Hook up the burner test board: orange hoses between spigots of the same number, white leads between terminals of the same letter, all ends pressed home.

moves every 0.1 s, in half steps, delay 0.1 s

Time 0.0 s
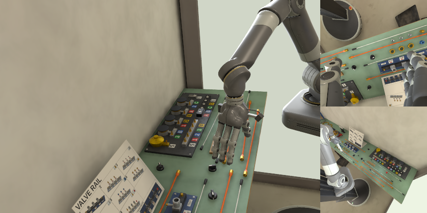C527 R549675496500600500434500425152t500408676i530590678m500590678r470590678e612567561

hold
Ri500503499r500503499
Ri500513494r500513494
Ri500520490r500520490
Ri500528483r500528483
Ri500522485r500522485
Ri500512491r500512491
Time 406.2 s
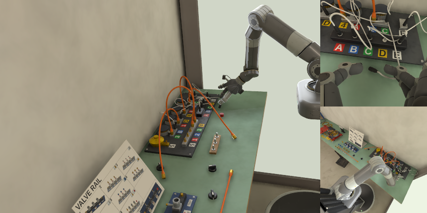C527 R568740717433572521527497596045t500464658i530623658m500532661r470566679e615601660

Rm500506505
Rm500517505
Rm500521504
Rm500518503
Rm500515503
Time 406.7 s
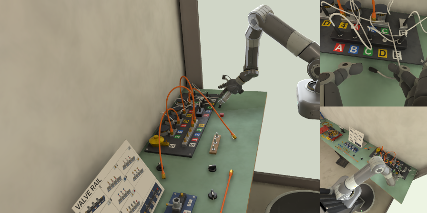C527 R567740717433572521527497596064t500464658i530623658m500551670r470567679e615601660

Rm500511503
Rm500509502
Rm500509502
Rm500509502
Rm500508502
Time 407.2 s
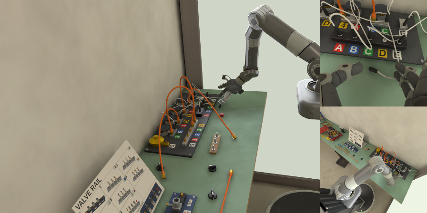C527 R567740717434572521527497596080t500464659i530623658m500567674r470567679e615601660

Rm500508501
Rm500509501e514492507
Rm500509500e535488520
Rm500509500e544486526
Rm500509500e544488526
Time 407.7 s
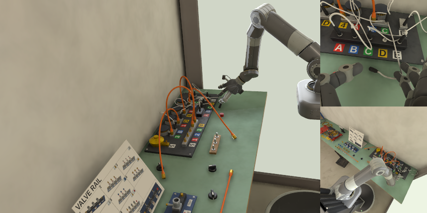C527 R567740717434572521528497596093t500464658i530623658m500581675r470567679e621600664

R506500501m500508500e544490526
Rm500508499e546492525
Rm500509498e546494525
Rm500509498e546494525
Rm500508498e545496523
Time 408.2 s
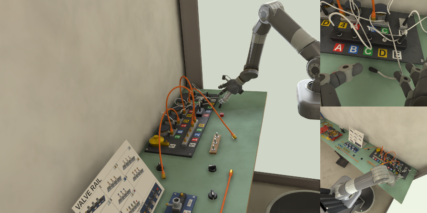C527 R567740717434572521528497596107t500464658i530623658m500595673r470567679e633599671

R504498499m500508498e546498522
Rm500508497e545500520
Rm500508497e545502520
Rm500508496e542504520
Rm500508496e542506520
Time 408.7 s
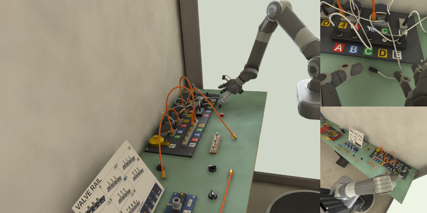C527 R567740717434572521528497596121t500464658i530623658m500608669r470568679e645600677

Re541508518
R503500501499502496500e536506514
R501502502495502482500e512494499
R497502502490502471500
R495504503488504465500
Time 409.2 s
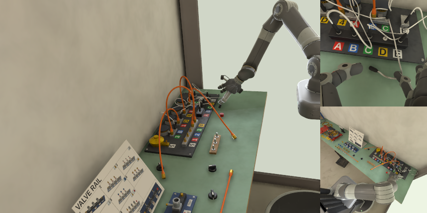C527 R567741717442580518527497596126t500464658i530623658m500613666r470568679e652601680

R498504504490504463500
R499504506490502463500
R499506503489502462500
R501508502489502462500
R502508499491504465500
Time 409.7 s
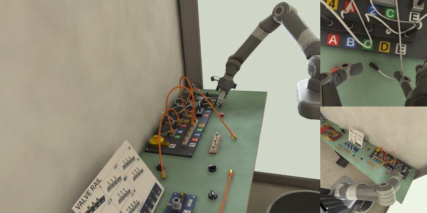C527 R566743718472596510526498597126t500464658i530623658m500613666r470568679e650607684

R508504497494504477500
R513500498498504489500
R518500498
R519502497
hold
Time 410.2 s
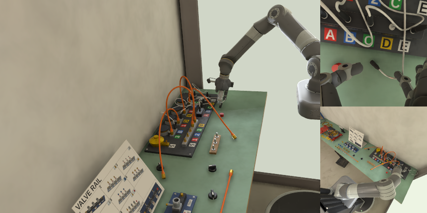C527 R567744717481598507525497597126t500464658i530623658m500613666r470568679e646608683

hold
hold
hold
R514500500
R519500499
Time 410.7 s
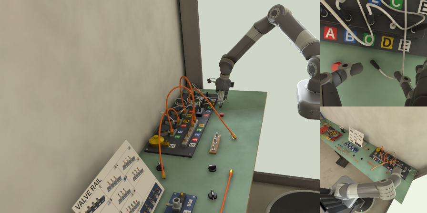C527 R567744717481598507524497597126t500464658i530623658m500613666r470568679e647608683

R521500498
R522500497
R525500498
R524500500
R523502502
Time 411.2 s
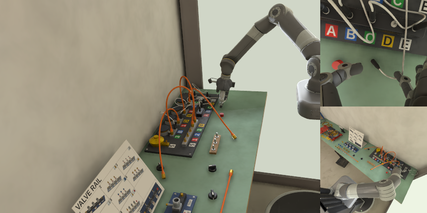C527 R569744716481598507522497597126t500464658i530623658m500613666r470568679e648607683

R522502500498512497500
hold
hold
Rm500508494
Rm500513489
hold
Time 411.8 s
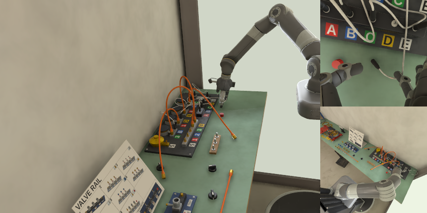C527 R569744716481598507522497598130t500464658i530623658m500617663r470568679e648607683

hold
hold
hold
hold
hold
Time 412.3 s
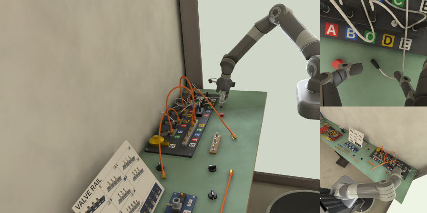C527 R569744716481598507522497598139t500464658i530623658m500626655r470568679e648607683

hold
R514502503
R509500503499510498500
R516500499499496498500
R526500492501480497500
R534500486501466497500
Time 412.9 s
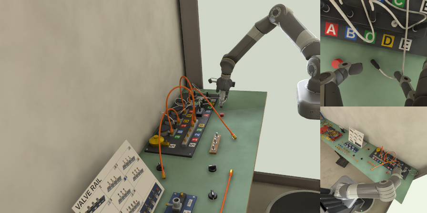C527 R570744716481598506515497599139t500464658i530623658m500626655r470569679e650608684

R543500485499456498500
R551500487497448499500
R559500491499442498500e569518521
R562500499499436498500
R564500505499434498500
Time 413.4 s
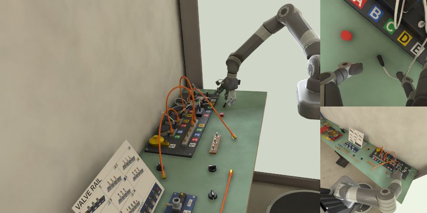C527 R581744713482598496462497593139t500464657i530623658m500626655r470576677e666612689

R559500513499434498500e561532515
R557500520499434498500
R554500526499434498500
R548500532499434498500
R543500539500432500500
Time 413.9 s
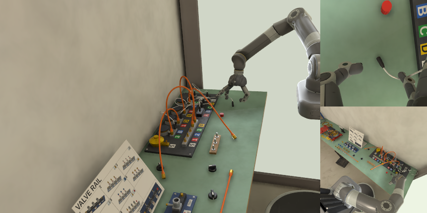C527 R596744717489598485412497548139t500464658i530623658m500626655r470579677e676620692

R537500545500430500500e501526509
R532500548499432498500e490528509
R525500551501434497500e478524507
R518500551502434499500e468520507
R511498548502438499500e466520506
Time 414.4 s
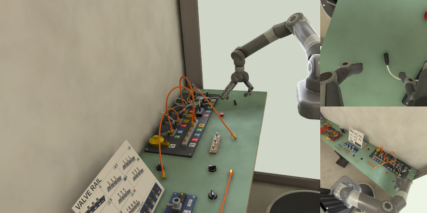C527 R603744730500598481401497483139t500464658i530623658m500626655r470580676e673627694

R506498544502442499500
R502500539502448499500
R493498536502456499500
R489500527502462499500
R492500520502470499500
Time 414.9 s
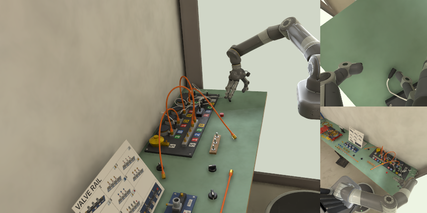C527 R604744741509598484422497438139t500464658i530623658m500626655r470571678e664631695

R496500512
R498498504500496500500
hold
hold
R500500500
